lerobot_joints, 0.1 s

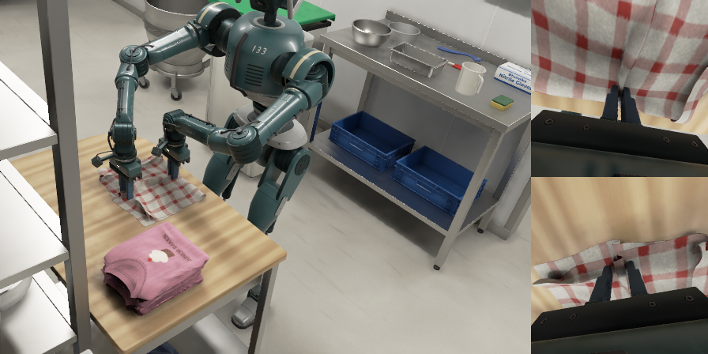R joints 76 10 -101 63 85 -68 -125, 529 -29 816, 1 8 -100, -1 -100 -8, 25. L joints 70 10 -101 96 69 -78 91, 351 -31 814, -1 0 -100, 0 -100 0, 7. Torso joints 424. Base. Camera 1255 1126 1892, -62 -52 -58, -71 69 14
{"right_j1.pos": 75.6, "right_j2.pos": 10.4, "right_j3.pos": -101.0, "right_j4.pos": 62.8, "right_j5.pos": 85.4, "right_j6.pos": -67.8, "right_j7.pos": -125.4, "right_grip.pos": 23, "left_j1.pos": 70.1, "left_j2.pos": 9.6, "left_j3.pos": -101.5, "left_j4.pos": 96.2, "left_j5.pos": 69.0, "left_j6.pos": -77.9, "left_j7.pos": 90.8, "left_grip.pos": 6, "t1.pos": 424.4, "forward.pos": 0.0, "left.pos": 0.0, "turn_left.pos": 0.0}

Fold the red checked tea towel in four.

{"right_j1.pos": 75.8, "right_j2.pos": 8.7, "right_j3.pos": -102.1, "right_j4.pos": 61.5, "right_j5.pos": 84.4, "right_j6.pos": -69.2, "right_j7.pos": -124.2, "right_grip.pos": 23, "left_j1.pos": 69.9, "left_j2.pos": 9.6, "left_j3.pos": -101.6, "left_j4.pos": 95.8, "left_j5.pos": 69.0, "left_j6.pos": -77.7, "left_j7.pos": 90.6, "left_grip.pos": 7, "t1.pos": 424.0, "forward.pos": 0.0, "left.pos": 0.0, "turn_left.pos": 0.0}
